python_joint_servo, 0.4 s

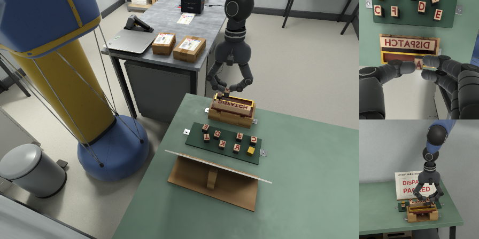R joints 105 -4 -121 80 -69 14 -21, 807 146 114, 8 -13 -99, -97 -25 -5, 11, tips 0 -18 159, 15 15 160, -15 15 160. Torso joints 758. Base. Camera 989 -376 589, -40 51 -76, 82 57 -5
arm.servo_j([1.830, -0.065, -2.103, 1.404, -1.197, 0.242, -0.372])
arm.gripper.move(0.011)
arm.move_thumb(0.000, -0.018, 0.159)
arm.move_index(0.015, 0.015, 0.160)
arm.move_middle(-0.015, 0.015, 0.160)
torso.move(0.758)
base.move(0.000, 0.000, 0.000)

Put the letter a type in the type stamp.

arm.servo_j([1.806, -0.074, -2.105, 1.351, -1.200, 0.297, -0.417])
arm.gripper.move(0.000)
arm.move_thumb(0.000, -0.011, 0.155)
arm.move_index(0.015, 0.010, 0.158)
arm.move_middle(-0.015, 0.009, 0.157)
